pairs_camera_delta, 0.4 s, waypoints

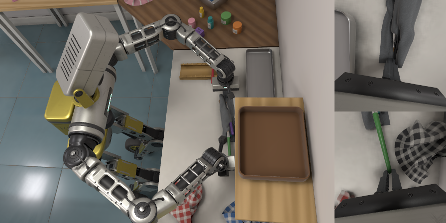R 248 223 1186, 45 31 84, 89 -17 -42, 10. L 267 -75 1366, 18 46 87, -98 3 19, 0. Base. Camera 1222, -17 -45 -88

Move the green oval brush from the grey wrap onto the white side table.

R: position x=-18 y=+56 z=-28 rotation rx=+2.6 ry=-0.3 rz=+3.2 grip=-2 | L: position x=+0 y=+1 z=+3 rotation rx=+0.1 ry=-0.1 rz=+0.0 grip=+1 | base forward=+0 left=+0 turn_left=+0.0
